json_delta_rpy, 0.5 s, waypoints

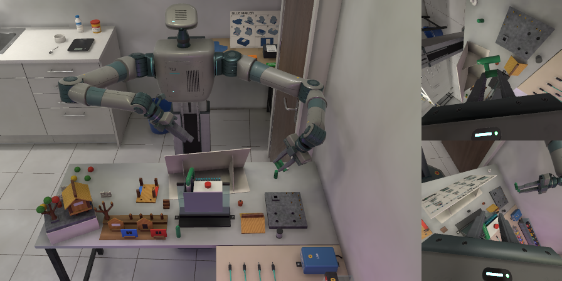R 548 31 438, -4 66 -75, 61 61 50, 39. L 577 434 304, -25 -45 -86, 77 44 -46, 33. Base. Camera 1852 160 1491, -77 -2 -63, 0 100 -2

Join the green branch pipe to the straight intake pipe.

{"right": {"position": {"x": 57.2, "y": 65.1, "z": -62.2}, "rotation": {"roll": 16.3, "pitch": 8.7, "yaw": -14.6}}, "left": {"position": {"x": 12.2, "y": -109.2, "z": 61.6}, "rotation": {"roll": -20.5, "pitch": 7.2, "yaw": 9.2}, "grip": 0.00}, "base": {"forward": -0.4, "left": -0.7, "turn_left": 0.0}}
